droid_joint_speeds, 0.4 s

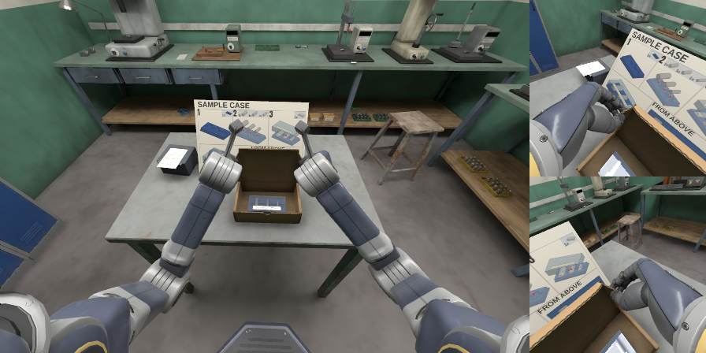R joints 19 43 -54 107 -7 -98 111, 573 -103 174, 59 39 -71, 51 -86 -5, 0, tips 16 41 123, 24 53 126, 6 51 124, -10 43 56, -22 42 51. L joints 7 34 -34 108 -17 -96 98, 571 116 174, 60 -38 -71, -49 -87 5, 0, tips 16 -41 123, 24 -54 125, 6 -52 124, -10 -43 56, -22 -42 51. Torso joints 553. Base. Camera 114 3 594, 68 2 -73, 3 -100 0

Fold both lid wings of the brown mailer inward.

[0.04, -0.03, -0.06, 0.09, 0.07, 0.04, -0.03, 1.00, -0.016, -0.103, 0.060, 0.018, 0.070, 0.034, 0.004, 0.061, 0.035, 0.000, 0.000, 0.000, 0.000, 0.000, 0.000, 0.00, -0.06, -0.02, 0.09, 0.07, 0.02, -0.06, 1.00, -0.015, 0.102, 0.064, 0.015, -0.062, 0.031, 0.006, -0.060, 0.038, 0.000, 0.000, 0.000, 0.000, 0.000, 0.000, 0.000, 0.000, 0.000, 0.000]
